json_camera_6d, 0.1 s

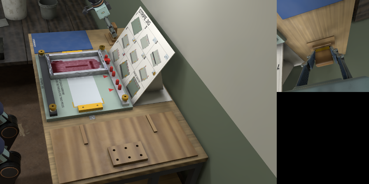R -145 -340 1788, 34 62 71, -32 -63 70, 59. Base. Camera 943, 12 -77 -63
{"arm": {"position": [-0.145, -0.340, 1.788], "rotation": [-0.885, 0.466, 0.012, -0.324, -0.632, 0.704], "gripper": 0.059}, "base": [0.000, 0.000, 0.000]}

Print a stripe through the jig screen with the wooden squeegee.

{"arm": {"position": [-0.147, -0.336, 1.791], "rotation": [-0.886, 0.464, 0.006, -0.327, -0.631, 0.703], "gripper": 0.049}, "base": [0.000, 0.000, 0.000]}
